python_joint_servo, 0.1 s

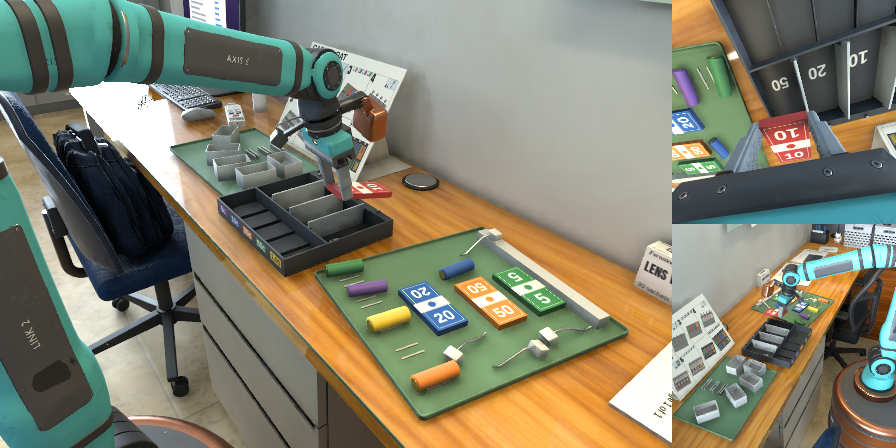R joints -28 -9 115 -6 62 24, 546 240 129, 22 2 -98, -12 99 -1, 57. Camera 198 -577 561, 34 80 -50, 92 -39 0
arm.servo_j([-0.495, -0.148, 2.013, -0.101, 1.076, 0.412])
arm.gripper.move(0.057)

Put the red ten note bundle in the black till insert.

arm.servo_j([-0.614, -0.082, 1.944, -0.053, 1.185, 0.465])
arm.gripper.move(0.047)
